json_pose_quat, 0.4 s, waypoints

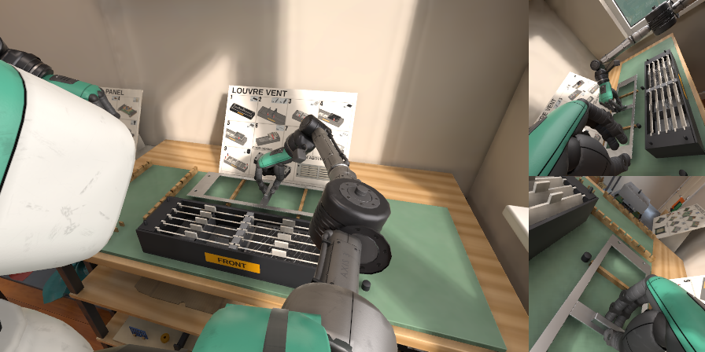R 684 -130 46, 1 7 -100, 15 99 7, 5, tips 15 35 124, 24 56 125, 7 56 126, -10 40 61, -21 40 55. L 517 201 267, 5 -20 -98, -26 94 -21, 11, tips 16 -34 124, 23 -60 125, 7 -60 125, -10 -40 66, -22 -39 60. Base. Camera 24 -216 499, 84 12 -52, 14 -99 -1
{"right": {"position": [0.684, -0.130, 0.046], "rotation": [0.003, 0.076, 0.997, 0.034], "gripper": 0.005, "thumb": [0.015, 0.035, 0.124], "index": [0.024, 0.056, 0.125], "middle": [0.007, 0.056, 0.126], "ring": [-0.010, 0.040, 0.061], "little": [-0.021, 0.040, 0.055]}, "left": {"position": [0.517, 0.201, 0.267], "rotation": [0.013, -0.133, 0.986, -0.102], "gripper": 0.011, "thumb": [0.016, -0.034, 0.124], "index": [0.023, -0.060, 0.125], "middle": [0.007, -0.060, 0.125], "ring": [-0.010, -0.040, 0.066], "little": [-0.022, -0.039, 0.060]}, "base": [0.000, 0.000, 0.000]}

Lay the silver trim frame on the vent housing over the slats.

{"right": {"position": [0.680, -0.130, 0.106], "gripper": 0.000, "thumb": [0.016, 0.049, 0.120], "index": [0.022, 0.049, 0.122], "middle": [0.006, 0.048, 0.122], "ring": [-0.010, 0.041, 0.058], "little": [-0.021, 0.040, 0.053]}, "left": {"position": [0.517, 0.201, 0.268], "thumb": [0.015, -0.034, 0.124], "ring": [-0.010, -0.040, 0.065]}}
